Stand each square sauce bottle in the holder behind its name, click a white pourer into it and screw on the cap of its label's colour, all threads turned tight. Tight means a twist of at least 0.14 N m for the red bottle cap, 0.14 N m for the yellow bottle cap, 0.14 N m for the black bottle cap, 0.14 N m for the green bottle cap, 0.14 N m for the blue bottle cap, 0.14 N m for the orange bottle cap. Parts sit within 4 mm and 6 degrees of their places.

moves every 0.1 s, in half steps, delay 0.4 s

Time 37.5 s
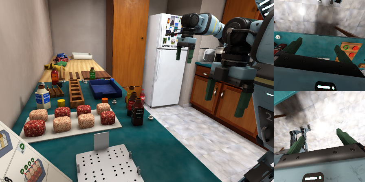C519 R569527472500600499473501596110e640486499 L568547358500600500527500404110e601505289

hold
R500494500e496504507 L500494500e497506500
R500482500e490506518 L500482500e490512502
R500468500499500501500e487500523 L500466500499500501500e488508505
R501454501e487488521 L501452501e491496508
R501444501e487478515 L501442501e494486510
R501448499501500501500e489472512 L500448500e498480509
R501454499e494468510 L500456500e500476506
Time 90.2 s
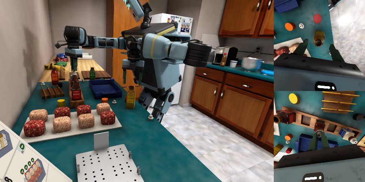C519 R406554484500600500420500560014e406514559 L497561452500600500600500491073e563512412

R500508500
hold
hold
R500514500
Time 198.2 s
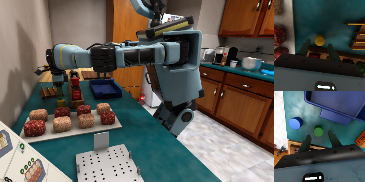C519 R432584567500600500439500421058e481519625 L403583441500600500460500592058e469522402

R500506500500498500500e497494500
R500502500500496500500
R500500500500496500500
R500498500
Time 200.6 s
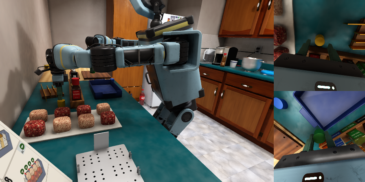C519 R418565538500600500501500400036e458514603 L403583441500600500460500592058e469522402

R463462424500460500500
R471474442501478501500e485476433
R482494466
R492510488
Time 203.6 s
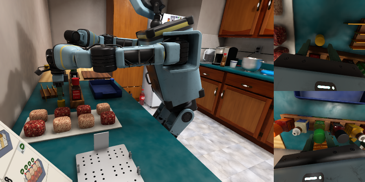C519 R399559502499600501566501425036e443511564 L403583441500600500460500592058e469522402

R500508500
R500510500
R500506500
R500504500
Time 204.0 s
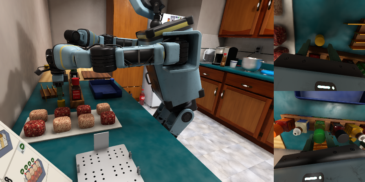C519 R399559503500600500566500425036e443511564 L403583441500600500460500592058e469522402

hold
hold
hold
R500500500500532500504
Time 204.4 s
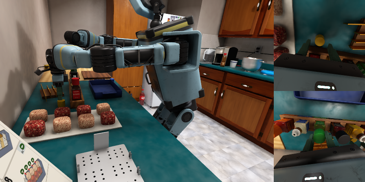C519 R399561503500600500566500425036e443511564 L403583441500600500460500592058e469522401

R500502500499566501500e500496500
R500502500499592501500
R501502499499606501500
R501502499499612501500e500502497
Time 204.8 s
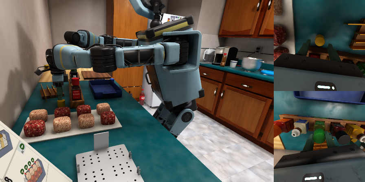C519 R399561502500600500564500423036e443512564 L403583441500600500460500592058e469522401

R500502497497612503500
R500502497497612503500
R500502497496612502500e498500496
R499502499496612502500
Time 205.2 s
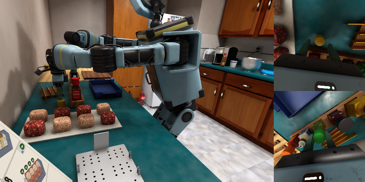C519 R399561502500600501499501400036e443512564 L403583441500600500460500592058e469522402

R497502497497612503500
R497502497497614503500e500502500
R497502497497614503500
R497502497497612503500
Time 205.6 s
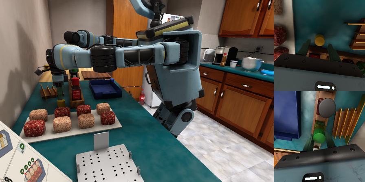C519 R399561502500600501425501433036e443512563 L403583441500600500460500592058e469522402

R496502499496612504500e500502503
R497502500497614506500
R496502502499614504500
R496502502499614504500e500502503
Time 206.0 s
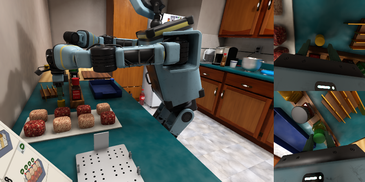C519 R399561502501600501401501511036e443512563 L403583441500600500460500592058e469522402

R496502502499612504500
R497502503499614504500
R497502503499614504500e500500506
R497502503499614504500
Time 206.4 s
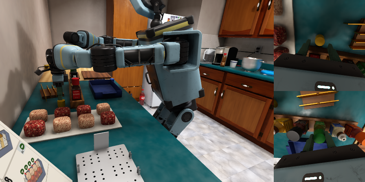C519 R398562502501600500441501581036e443513563 L403583441500600500460500592058e469522402

R499502501497612503500
R499502501497612503500e502502504
R501502501497614503500
R501502501499614504500
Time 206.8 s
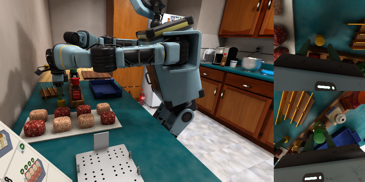C519 R398562502501600500521500598036e443514563 L403583441500600500460500592058e469522402

R500502500500614503500e500502500
R500502500499612501500
R500502500497604503500
R501502501499566501500
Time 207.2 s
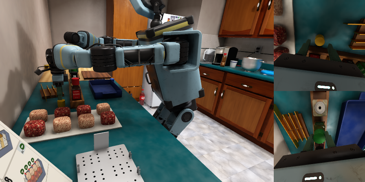C519 R398562503500600499581500559036e443514564 L403583441500600500460500592058e469522402

R500502500499526501500
hold
R500502500501500501500
hold
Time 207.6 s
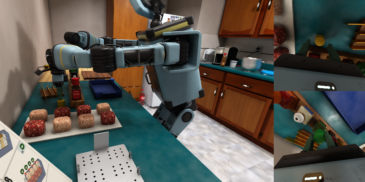C519 R399562503500600500597500476036e443515564 L403583441500600500460500592058e469522402

R500502500500500500512
hold
hold
hold
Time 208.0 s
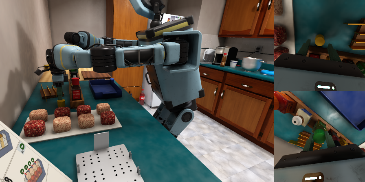C519 R399562503500600500596500471036e443516564 L403583441500600500460500592058e469522402

R500500500500494500500
R497500500500464500500e500492500
R497500500503430500500
R500498500503406500500
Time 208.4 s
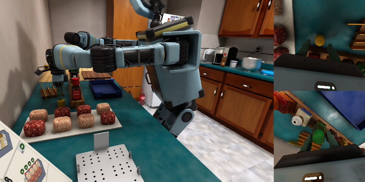C519 R399562503500600500596500471048e443516564 L403583441500600500460500592058e469522402

R500502500503394497500
R497500500503390497500e500494500
R499500499501390499500
R499500499501388499500
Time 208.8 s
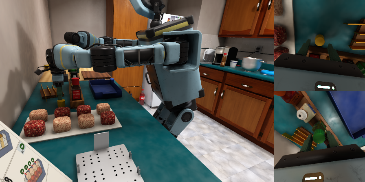C519 R398562503499600500600501505048e443515564 L403583441500600500460500592058e469522402

R499498499501388499500
R500500497501390499500e500492497
R501500499503390497500
R501500499503390500500
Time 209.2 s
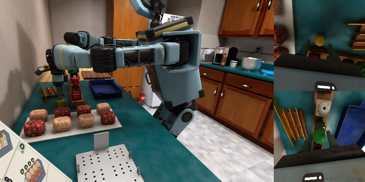C519 R398562503500600500573500569048e443514564 L403583441500600500460500592058e469522402

R501502499503390500500
R499500499501390499500
R499500499503388497500e500492497
R501500499503390497500
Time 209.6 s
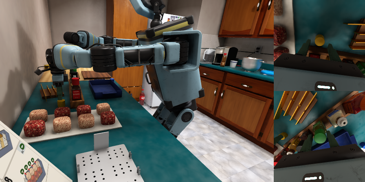C519 R398562502500600500489500599048e443513564 L403583441500600500460500592058e469522402

R501498499503390500500
R503500500501390499500
R503502500503390497500
R501502501503388497500e500494500
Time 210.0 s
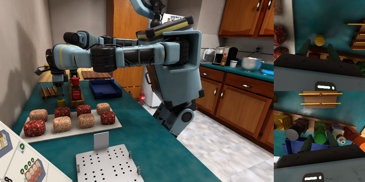C519 R398562502500600500420500560048e443513563 L403583441500600500460500592058e469522402

R500500500501390499500
R501498501501402499500
R501500501503420500484
R500500500500452500500
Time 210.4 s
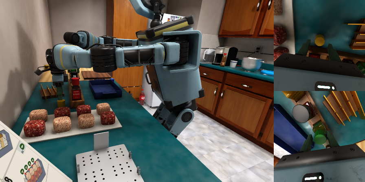C519 R399562502501600500402501483048e443513563 L403583441500600500460500592058e469522402

hold
R500500500500498500500
hold
R500500500500500500494
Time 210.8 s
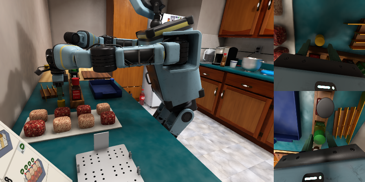C519 R399562502500600501433501426037e443513563 L403583441500600500460500592058e469522402

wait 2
R500500500500530500500
R500500500499562501500e500496500
R499500499499586501500
R499500499499598501500
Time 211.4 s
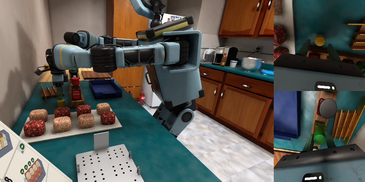C519 R399562502500600500435500424036e443513564 L403583441500600500460500592058e469522402

R499502499497604503500e500500500
R497502500497604503500
R497502500497604503500
R497502500497606503500
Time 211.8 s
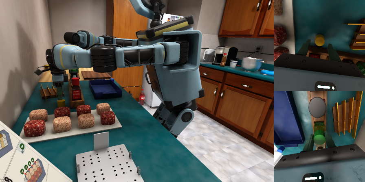C519 R399562502501600500411501454036e443512563 L403583441500600500460500592058e469522402

R497502500497606503500e499500501
R497502500497606503500
R497502500499606504500
R497502500499604504500e500502503
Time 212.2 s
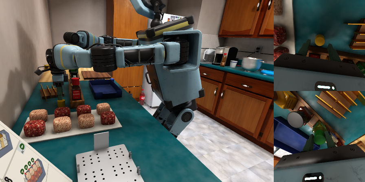C519 R399562502501600500404501529036e443513563 L403583441500600500460500592058e469522402

R496502502499604504500
R497502503499604504500 L500500500
R499502501499606504500e500502506
R499502501499606504500
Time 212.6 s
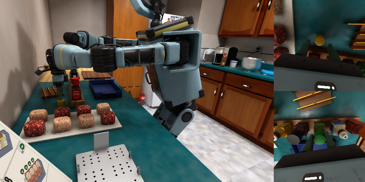C519 R399562502501600500452501588036e443514563 L403583441500600500460500592058e469522402

R499502501499606504500
R499502501497602503500e502502504
R499502501497590503500
R500502500499576504500
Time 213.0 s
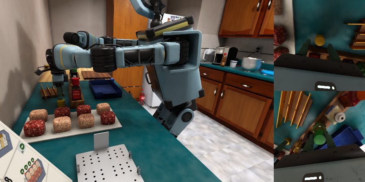C519 R398562502501600500527500596036e443514563 L403583441500600500460500592058e469522402

R500502500500560503500 L500502500500502500500
R500502500500542503500
R499502499500524503500
L500500500
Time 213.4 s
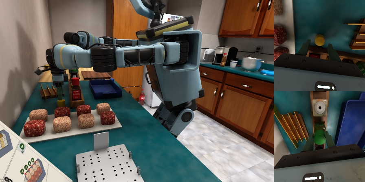C519 R398562503501600500584500554036e443515564 L403583441500600500460500592058e469522402

hold
hold
R499502499500492503500 L499518501500502500500
R499502499500484503512 L499538501500504500500
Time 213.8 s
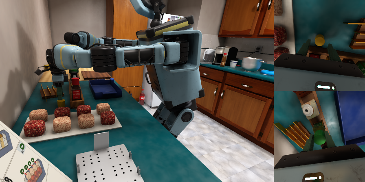C519 R399563503501600500597500525036e443515564 L403583441500600500461500592058e469522402

L499550501
R499502501500494500500 L499546499
L500532500
L500516500500500500473
